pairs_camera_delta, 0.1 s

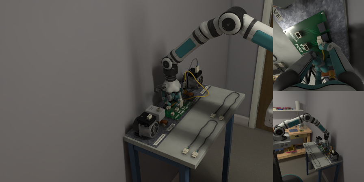R 198 69 1716, 10 88 47, 36 -47 80, 39, tips 0 28 100, 14 -4 147, 16 22 108, -16 22 108, -21 -7 146. Base. Camera 1010, -9 -85 -52

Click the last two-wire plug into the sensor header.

position x=+0 y=+6 z=-3 rotation rx=-2.7 ry=-2.2 rz=-5.7 grip=-1 thumb thumb_x=+0 thumb_y=+0 thumb_z=+0 index index_x=+7 index_y=+7 index_z=+2 middle middle_x=+0 middle_y=+0 middle_z=+1 ring ring_x=+0 ring_y=+0 ring_z=+1 little little_x=+0 little_y=+1 little_z=+0 | base forward=+0 left=+0 turn_left=+0.0
